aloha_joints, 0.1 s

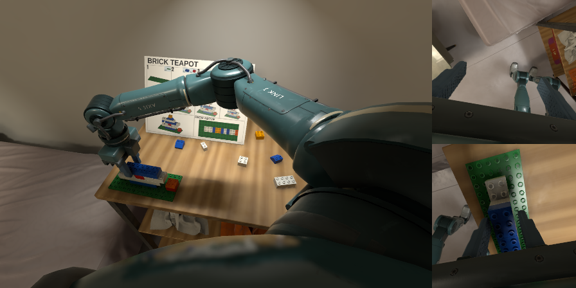R joints 83 18 -98 74 -94 78 19, 524 -69 82, 0 0 -100, 62 -78 0, 43. L joints 119 64 -107 96 103 -98 31, 452 362 297, 0 0 -100, 0 -100 0, 110. Torso joints 396. Base. Head -39 46. Camera 92 -51 545, 54 -44 -72, -63 -78 0
[2.075, 1.113, -1.870, 1.671, 1.803, -1.705, 0.541, 1.00, 1.445, 0.311, -1.707, 1.296, -1.641, 1.370, 0.327, 0.39, 0.396, 0.000, 0.000, 0.000, -0.680, 0.805]

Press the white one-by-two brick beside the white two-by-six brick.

[2.074, 1.113, -1.870, 1.671, 1.803, -1.704, 0.541, 1.00, 1.447, 0.312, -1.706, 1.298, -1.640, 1.372, 0.327, 0.39, 0.396, 0.000, 0.000, 0.000, -0.678, 0.805]
